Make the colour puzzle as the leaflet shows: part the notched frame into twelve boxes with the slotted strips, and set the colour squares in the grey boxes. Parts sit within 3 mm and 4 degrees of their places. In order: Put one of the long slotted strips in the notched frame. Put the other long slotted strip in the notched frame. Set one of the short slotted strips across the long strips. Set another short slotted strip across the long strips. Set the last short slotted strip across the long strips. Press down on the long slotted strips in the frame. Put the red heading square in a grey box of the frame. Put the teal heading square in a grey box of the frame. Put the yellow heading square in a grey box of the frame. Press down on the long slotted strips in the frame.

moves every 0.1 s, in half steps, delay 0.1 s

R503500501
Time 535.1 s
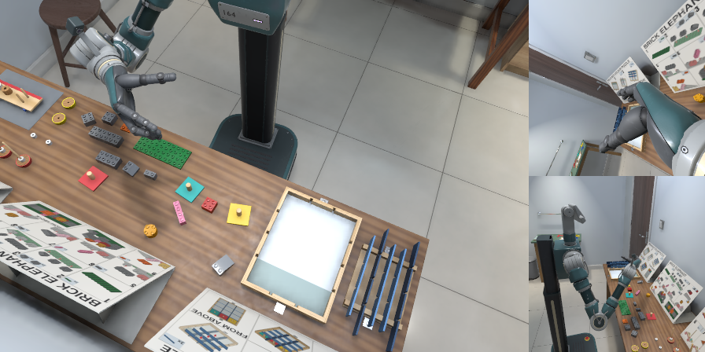C562 R456640363597493478480517404096t515488623i521606624m504606625r487607622l472604602e406698457

hold
Ri501500500r500489501l500498501
Ri502500500m501500500r500458494l502476507
Rm502500500r502436467l506446496
Rm502500500r503448447l507438468
Ri501500500r502476456l504462454
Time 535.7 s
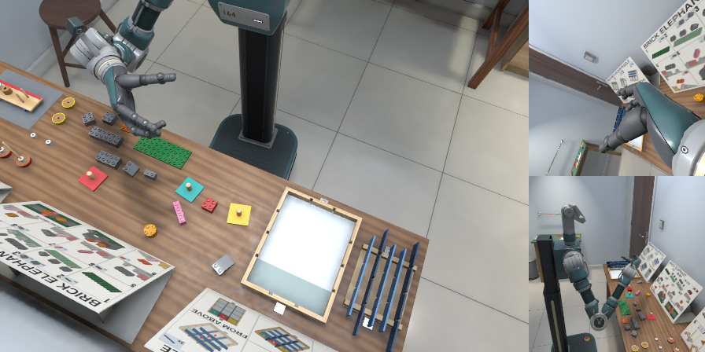C562 R455640363597493478480517404096t515488623i522605624m504606625r487578620l473590608e406698457

Rl502488463
Rl500500484
Rr500501495l501500494
R503494501r500501496l501500498
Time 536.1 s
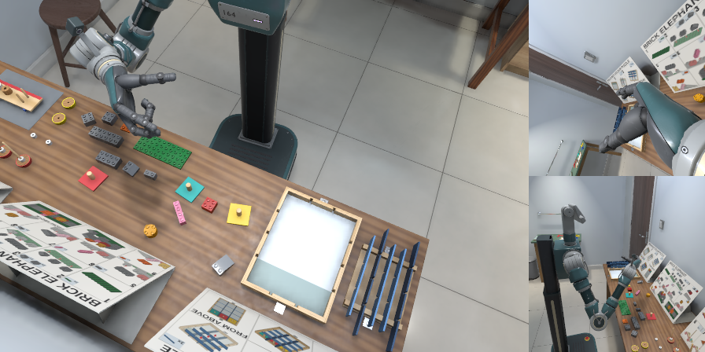C562 R455640363597493478480517404096t515488623i524605624m506606625r490539571l478539563e406698457

R503480501e500482500
R503464501e501464502
R505450502e498452501
R505446502e494452496
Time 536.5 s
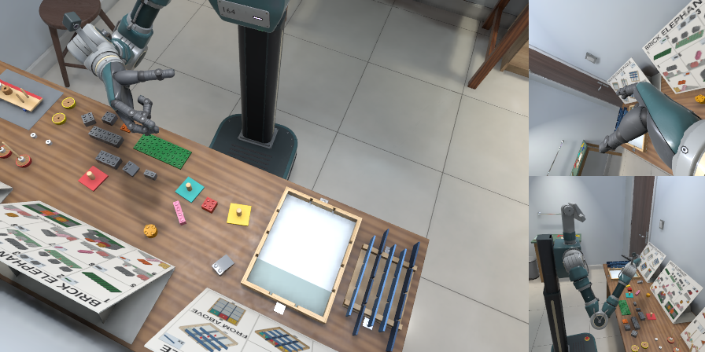C562 R455636363597493478480517404096t515488623i524605624m506606625r490540567l479539560e406694457

R503448501e496454495
R503454501e499456498
R503456501e501456502
R505456502e501456502
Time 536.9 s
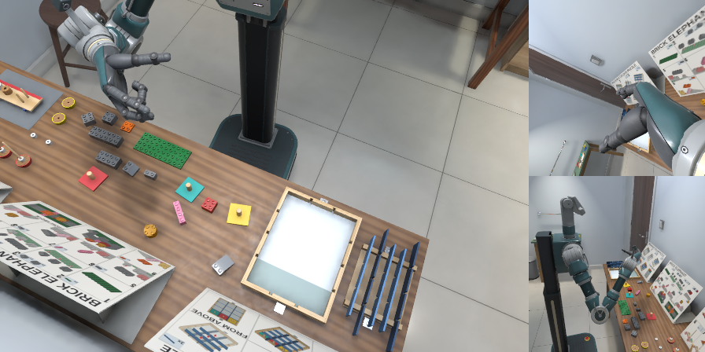C562 R455627363597493478480517404096t515488623i524605624m506606625r490540567l479539560e405685456

R503464501e503460507
R503480501e506472511
R503494501
hold
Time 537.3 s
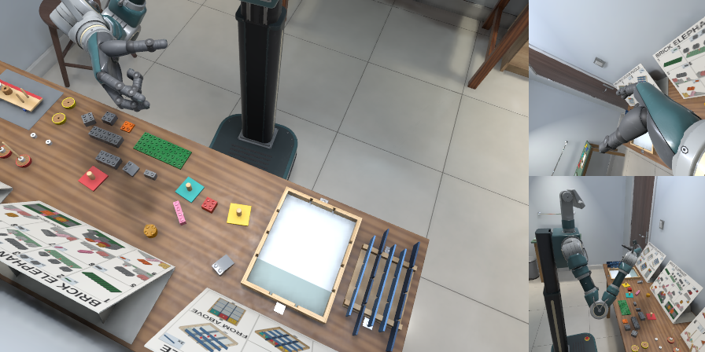C562 R455619363597493478480517404096t515488623i524605624m506606625r490540567l479539560e406677457

hold
hold
hold
B500504502
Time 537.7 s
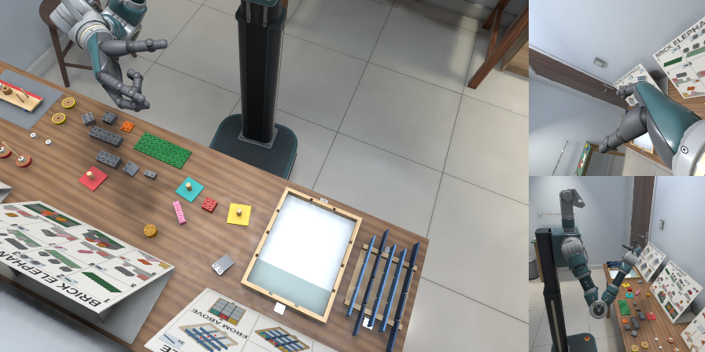C562 R455619363597493478480517404096t515488623i524605624m506606625r490540567l479539560e406677457

B499512508
B499523516
B498535524
B497546531
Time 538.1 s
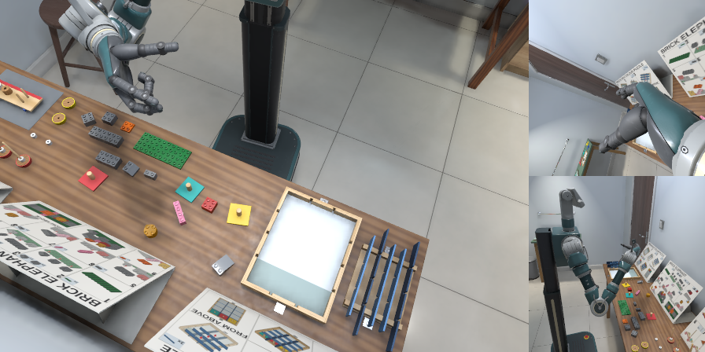C562 R461619361598493480482517403096t515488623i524605624m506606625r490540567l479539560e410677454

B495554537
B494561542
B494566545
B494569547
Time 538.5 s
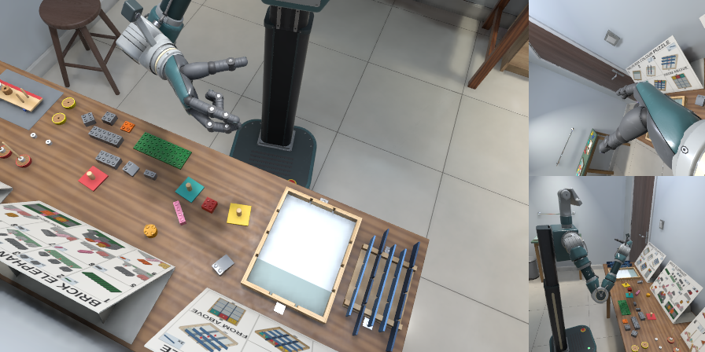C562 R499619352599493492493517402096t515488623i524605624m506606625r490540567l479539560e433677440

B494570548
B493570548
B493568547
B494564544
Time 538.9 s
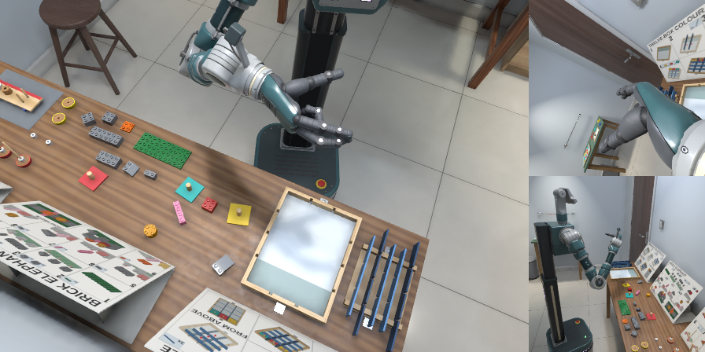C562 R543619347600493505507517402096t515488623i524605624m506606625r490540567l479539560e465677426

B495558540
B496550534
B497540528
B498530521
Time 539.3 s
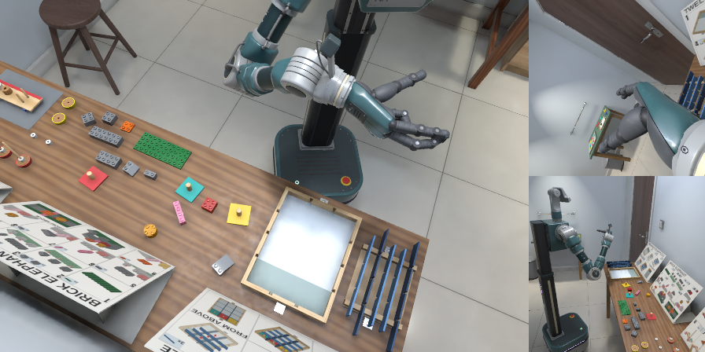C562 R579619348598493516517517403096t515488623i524605624m506606625r490540567l479539560e494677418

B499519513
hold
hold
hold
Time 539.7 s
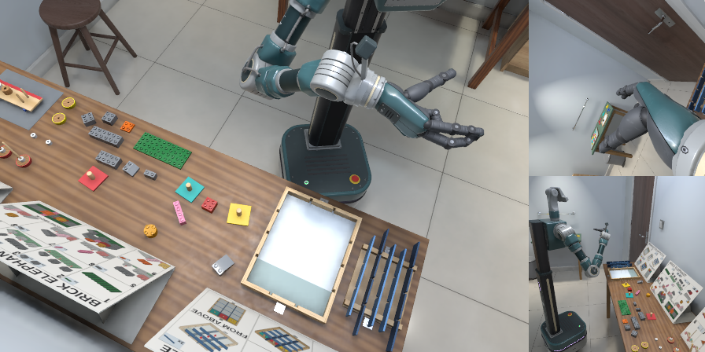C562 R590619349598493519520517404096t515488623i524605624m506606625r490540567l479539560e505677415

hold
hold
hold
hold
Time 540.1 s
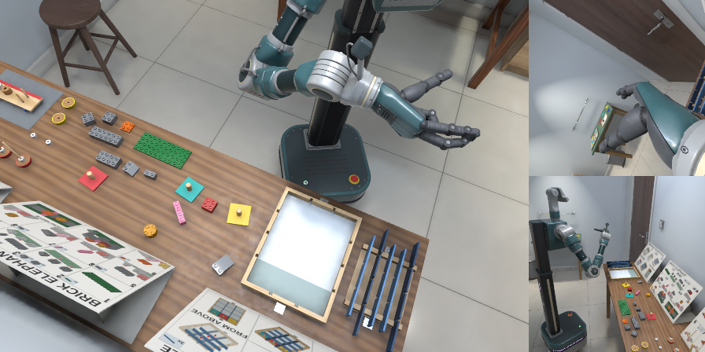C562 R588619349598493519520517404096t515488623i524605624m506606625r490540567l479539560e505677415

hold
hold
R503498503t500505501i500491501m500494500
R503496503t500511501i500486501m500489500
Rt500511501i500486500m500488500
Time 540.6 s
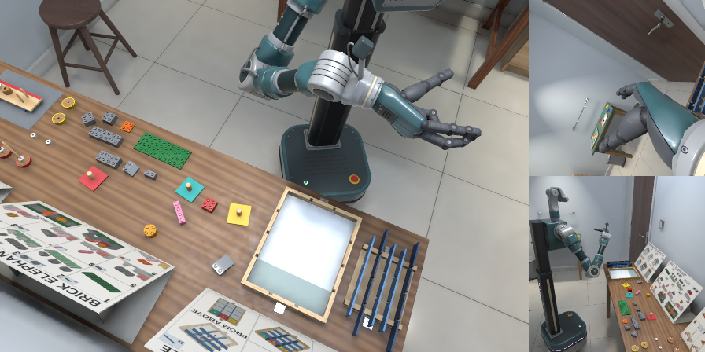C562 R588619349598493519520517404096t515488623i524605624m506606625r490540567l479539560e505677415

Rt500513500i500489500m500488500
Rt500512500i500488500m500488500
Rt500513500i500487500m500488500
Rt500513500i500488500m500488500
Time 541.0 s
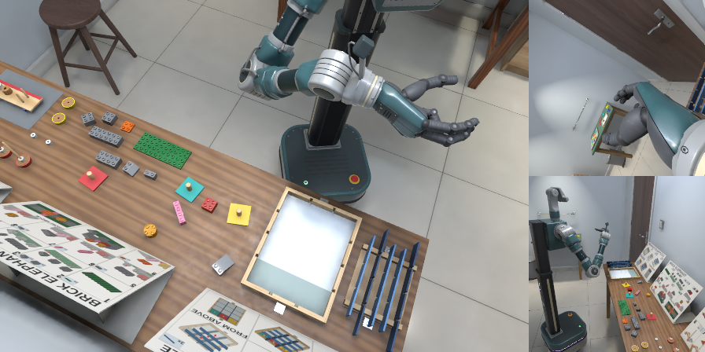C562 R588618349598493519520517404068t515505624i524586625m506589625r490540567l479539560e505677415

Rt500511500i500488500m500488500
R503498503t500510500i500488500m500488500
R504498505t500509500i500488500m500488500
Rt500509500i500495500m500488500
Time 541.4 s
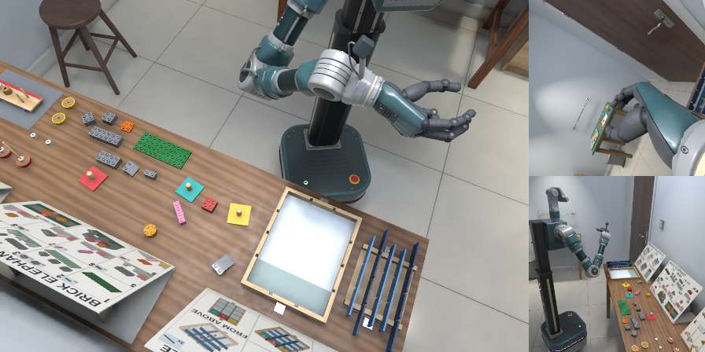C562 R588618349598493519520517404042t515517624i524572625m506576625r490540567l479539560e505677415

Rt500510500i500496500m500495500
Rt500503500i500499500m500498500
Rt501508498i499493499m500495498r500500498l500501499
Rt500501500i500499500m500497500r500500499
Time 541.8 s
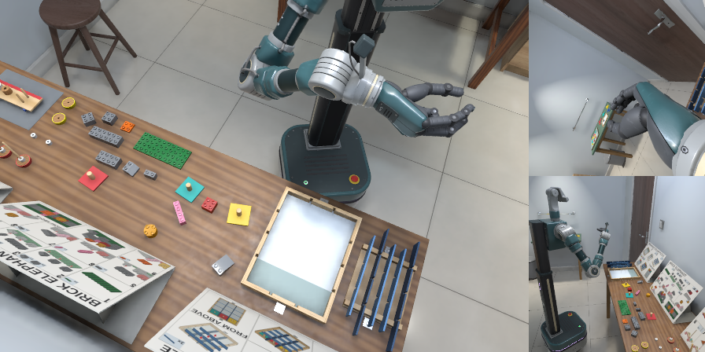C562 R589618349598493519520517404021t515528624i524563626m506564626r490540567l479539560e505677415

R503498503t500508498i500496499m500496499l500500499
R506492504502498495500t501519494i499492497m500492497r500500497l500500498
R512482508508494486500t499500500i500501500m500499500r500500501l500500501e499500498
R517472511514490475500t499494502i500505501m500503501r500500501l500500501e497496497
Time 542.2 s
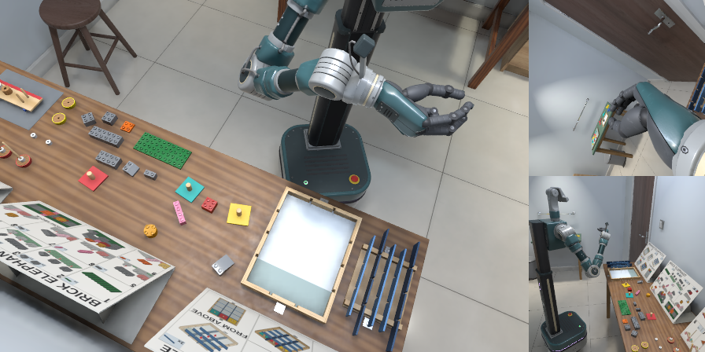C562 R589618349598491520521518404006t516538622i523557624m506559624r490540565l479539559e505677415

R518462515522488466500t499489504e497496497
R518452513531484457500e499498496
R517446511538480447500e500498494
R511442502549478441500e501496491
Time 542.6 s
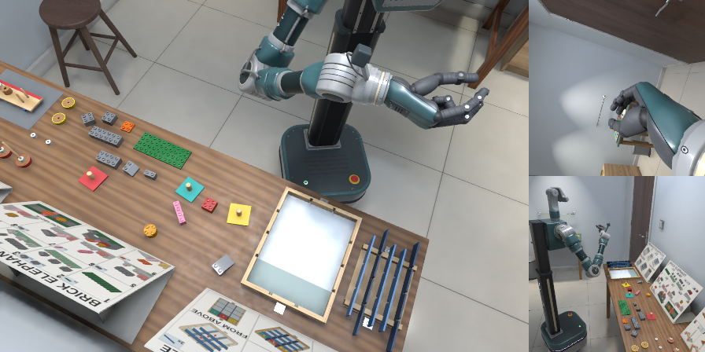C562 R592609352591466525534525409015t515532624i523562625m506562625r490540566l478539559e505676414

R504444494559476435500e501498491
R497450480570472431500e501496491
R492466460582472427500e501496491
R488488440590472426500e502496489
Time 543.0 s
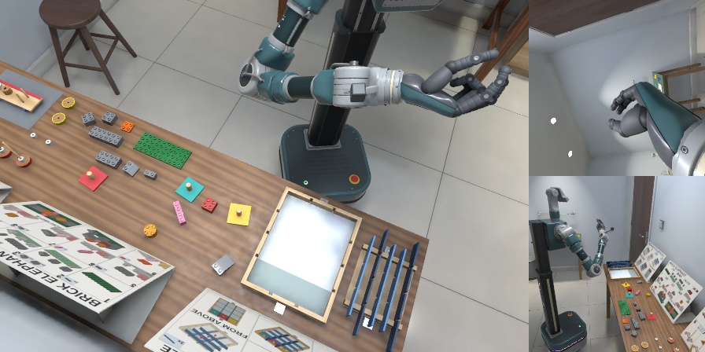C562 R591596350561422515563536431015t515532625i523562625m506562625r490540566l478539559e505675411

R489516425599472427500e502496489
R496548414606474431500
R503584411614478434500
R512620419617482437500
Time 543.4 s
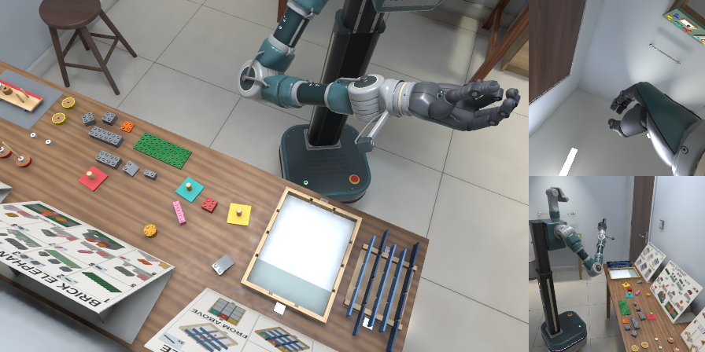C562 R587598332517410461591530471015t515532625i523562625m506562625r490540566l478539559e506674409

R520648433620488443500
R528672455619494452500e498492488
R528684479617500459500e494488485
R521680494611506465500e497488482
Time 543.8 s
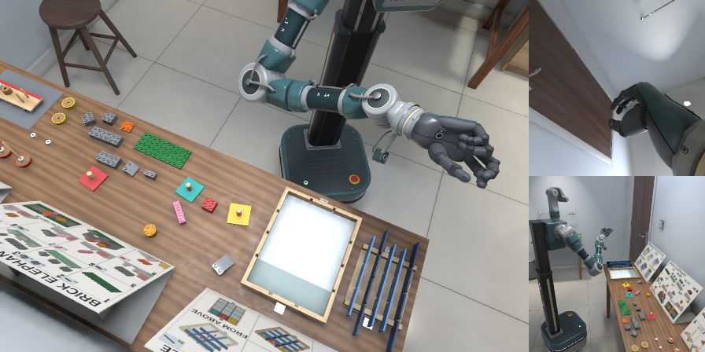C562 R590629316495467406600502494015t515532625i523562625m506562625r490540566l478539560e506673407

R515664507600514471500e502486476
R508646521592518478500e503486473
R503628531582522486500e504486475
R498610539571522491500e503488480
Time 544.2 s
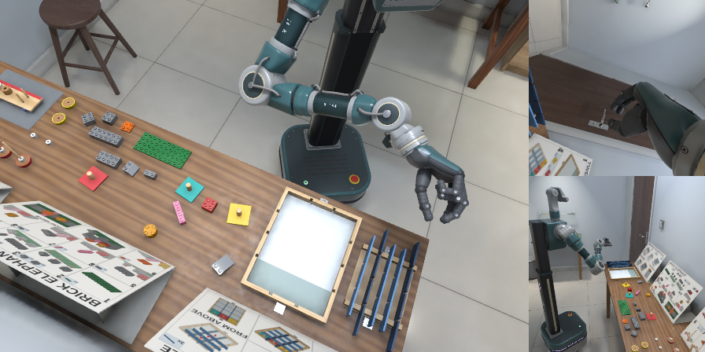C562 R592667316488539409597487481015t515532625i523562625m506562625r490540566l478539560e507671403

R497590544560520495500e502488482
R494572541551518498500e501490485
R495550534538514499500e502492489
R496534525525510499500e502496493
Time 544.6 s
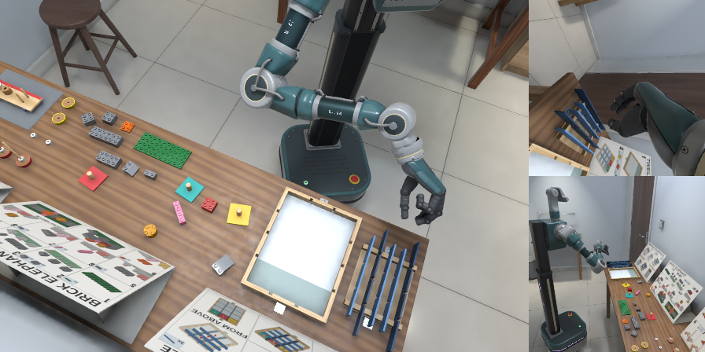C562 R591686324480572434593494465015t515532625i523562625m506562625r490540566l478539560e507669399

R499518515513506501500e500498496
hold
hold
hold
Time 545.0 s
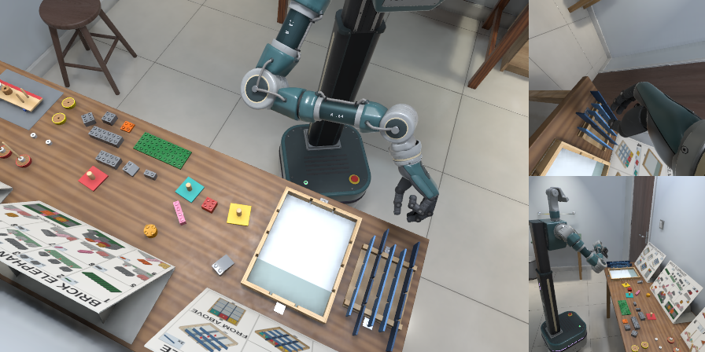C562 R590693328476582448591500458015t515532625i523562625m506562625r490540566l478539560e508669398

hold
R501514502
R501532502
R501546504
R503548503
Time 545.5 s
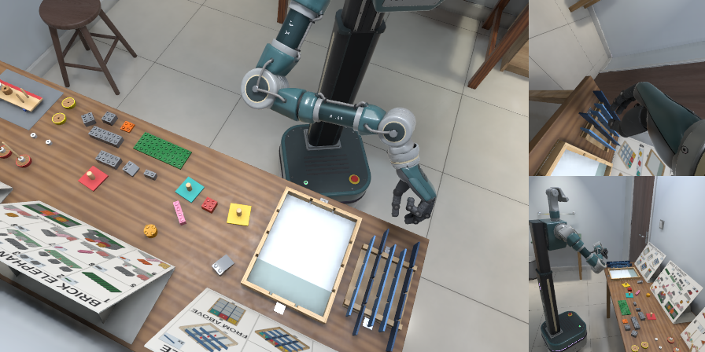C562 R590697328476582448591500458015t515532625i523562625m506562625r490540566l478539560e508670399

R503540503
R501528502
R501516502
hold
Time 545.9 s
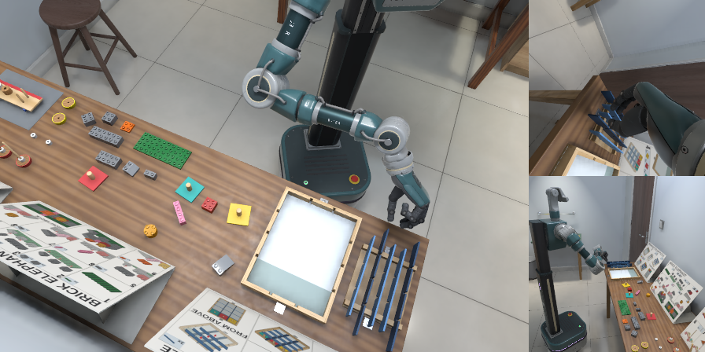C562 R590705328476582448591500458015t515532625i523562625m506562625r490540566l478539560e508672402

R503502501
hold
hold
hold
R491512488
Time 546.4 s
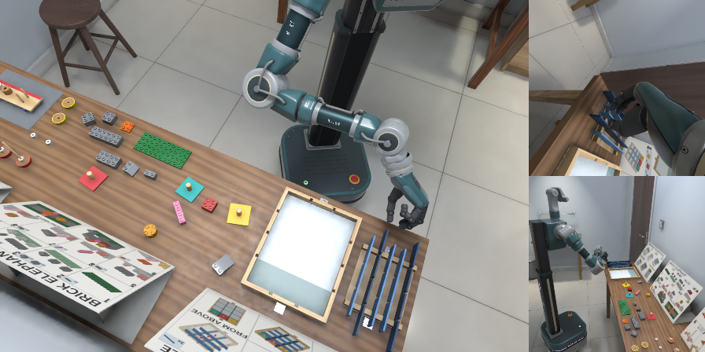C562 R590706328476582448591500458015t515532625i523562625m506562625r490540566l478539560e508672402

R481526473497500499500i500499500
R477538468t500501500
R482542475
R490540485498500501500
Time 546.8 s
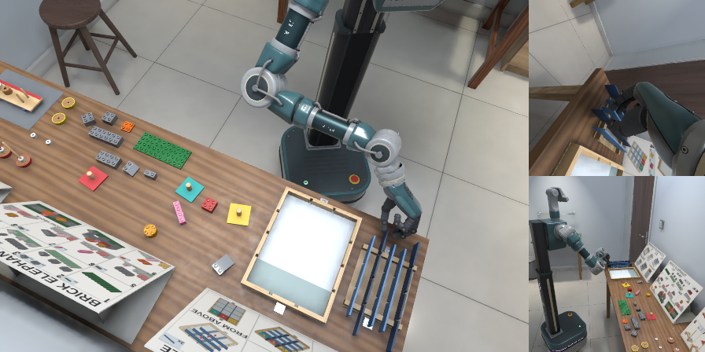C562 R586711323476582447591499458015t515532625i523561625m506562625r490540566l478539560e508672403

R497534493
R502522499
R501512502
hold
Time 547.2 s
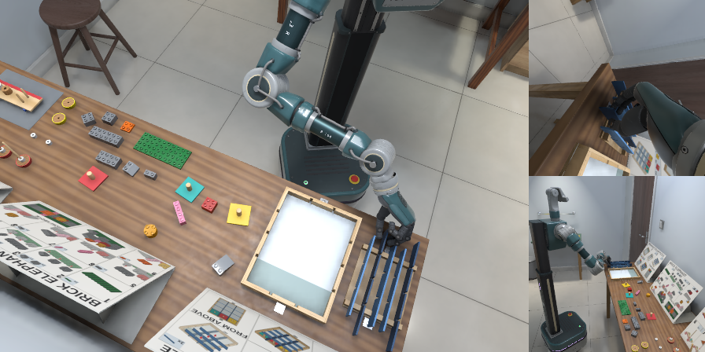C562 R586717321476581447591499458014t515532625i523561625m506561625r490540566l478539560e508673404

hold
R503500501
hold
hold
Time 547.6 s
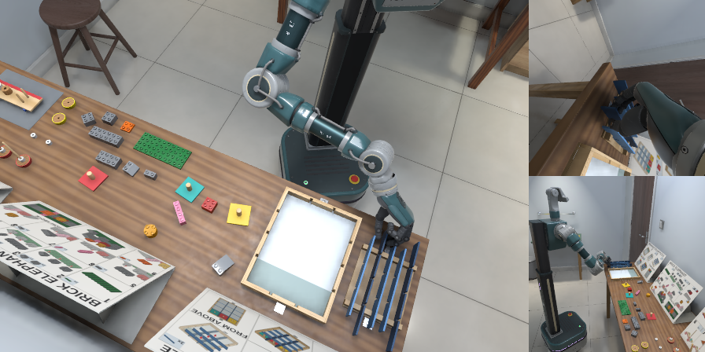C562 R585718321476581447591499458014t515532625i523561625m506562625r490540566l478539560e508673404

hold
hold
Rt500506499i501496500m500496500
hold
Rt500505500i500495500m500496500
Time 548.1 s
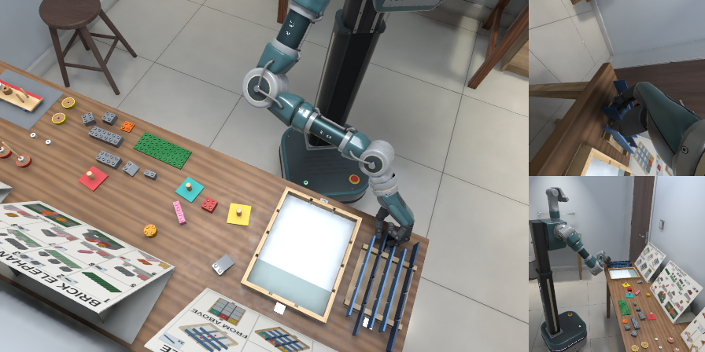C562 R585718321476581447591499458013t515533625i523561625m506561625r490540566l478539560e509673404

Rt500503500i500495500m500496500
Rt500503500i500495500m500496500
Rt500504500i500498500m500496500
Rt500499500i499500499m500498500
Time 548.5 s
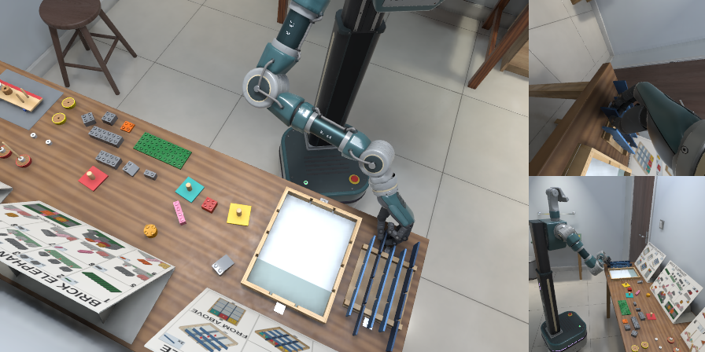C562 R585718321476581447591499458002t515538624i524555626m506556625r490540566l478539560e509673404

Rt501508497i498495498m500497498r500500499l500500499
Rt502516493i498490496m500494496r500500497l501500497
Rt503523490i498487496m499491495
R501490502t502521491r500500497
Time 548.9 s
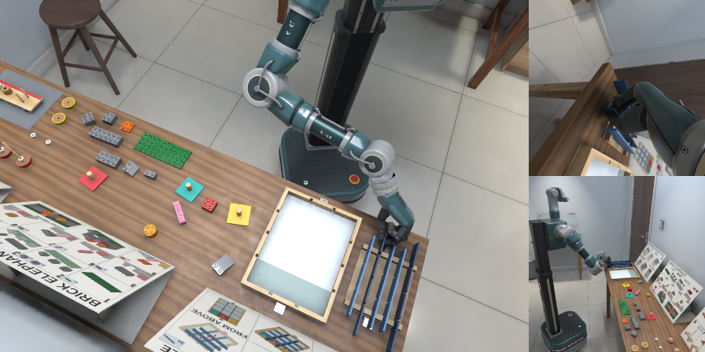C562 R585718321476581447591499458001t515539624i524555625m506555625r490540566l478539559e509673404

R501476502m499490495r500500497l501501498
R501460502i496489495l501501498
R501450502r500500497l500500498
R501450502r500500497l500500498
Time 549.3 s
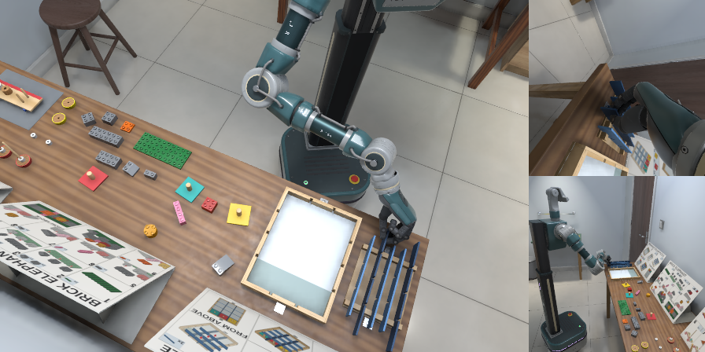C562 R586715321476581447591499458000t515540624i525554626m505554625r490540562l479540556e508672403

R503460501
R503474501r500501497l500501498
hold
hold
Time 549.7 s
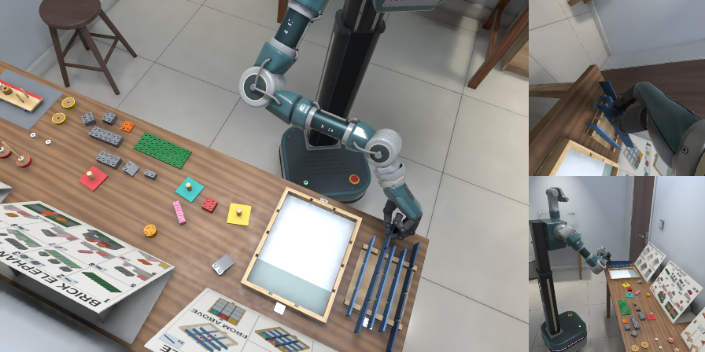C562 R585706321476581447591499458000t515540624i523554625m506554625r490540559l479540553e506670401

Rr500501499l500501499
hold
R501488504
R501470504r499501499
R486462507498500501500
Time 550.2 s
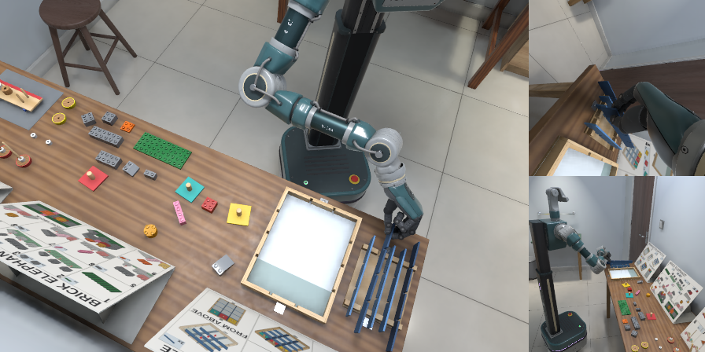C562 R585705321476581447591499458000t515540624i523554625m506554625r490542557l478542551e506670401

R458472520496500500500
R433488533494498500500
R417502541494498500500
R414512543494500500500
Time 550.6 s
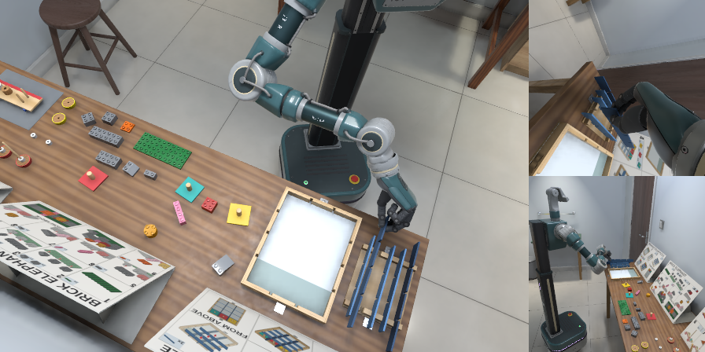C562 R580700324477580445591498458000t515540624i523554625m506554625r489542556l478542551e498666404

R414516543493500498500
R421516540493498498500
R430516535494498500500
R450520525
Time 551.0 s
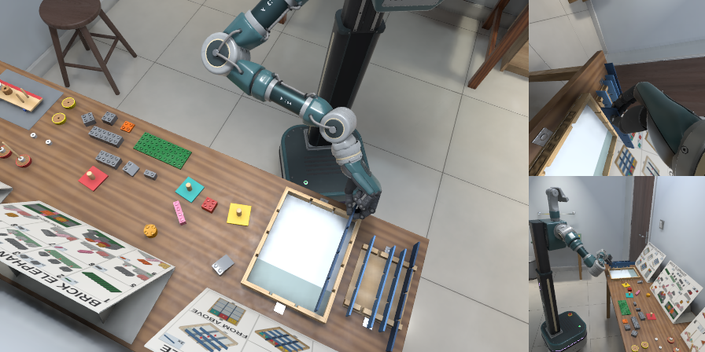C562 R562702332478578441591495459000t515540624i523554625m506554625r489542556l478542551e482659418

R472526517498500501500
R490526508
R499520503
R501512502
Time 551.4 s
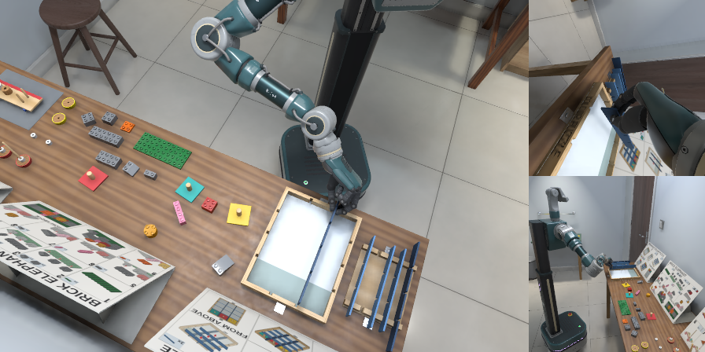C562 R553706336478576439592494460000t515540624i523554625m506554625r489542556l478542551e478656424

R501508502
R503506503
R503504501
hold
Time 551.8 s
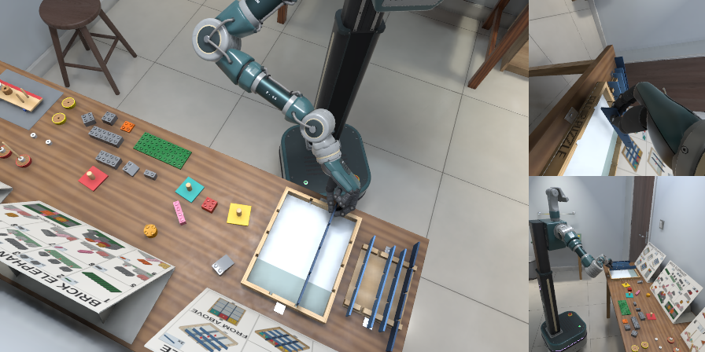C562 R553709336478576439592494460000t515540624i523554625m506554625r489542556l478542551e478657424

R501502502
hold
hold
hold
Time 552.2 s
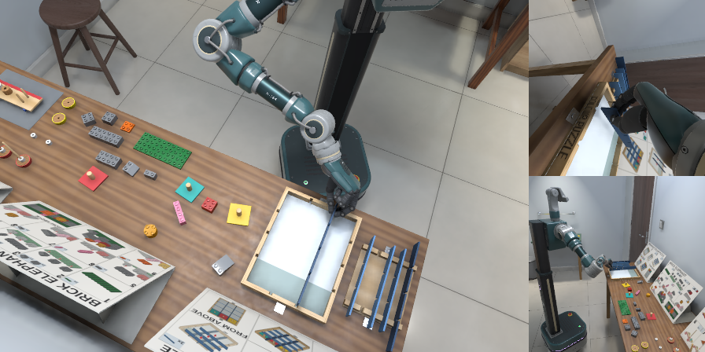C562 R553710336478576439592494460000t515540624i523554625m506554625r489542556l478542551e479657425

hold
R500508500498500501500t501520492i498490496r500501499
R500518500496500500500
R501518502
R503510503
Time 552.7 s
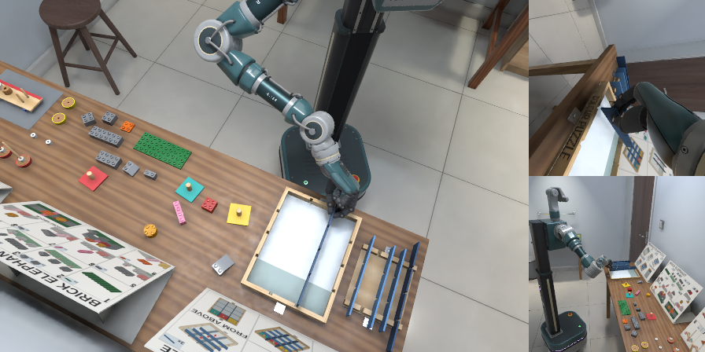C562 R553712336478576438591494460000t514541624i523554625m506554625r490543556l478542551e479658425

R504506505
R505504509
hold
R503500503502500499500
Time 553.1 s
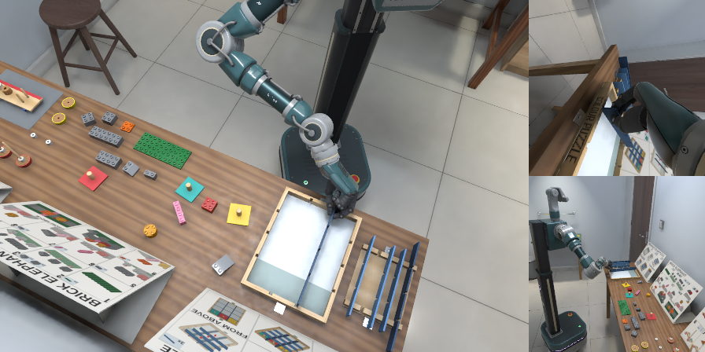C562 R553714336478575438592493460000t514541624i523554625m506554625r490543556l478542551e480660427

R503502501
R501504502504500499500
R501504502
R501504502502500499500
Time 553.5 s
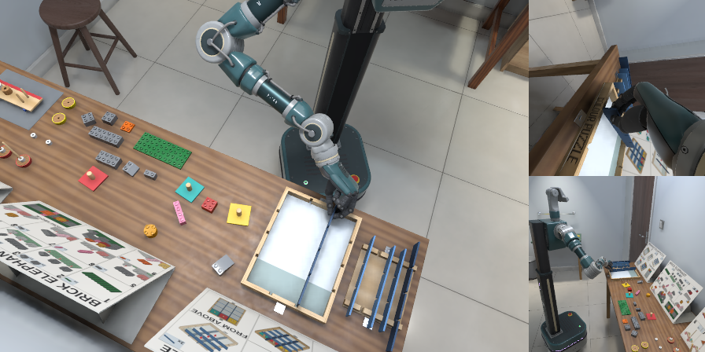C562 R553714337479576439591493460000t514541624i523554625m506555625r490543556l478542551e480659426

R503504501
hold
hold
R501498502
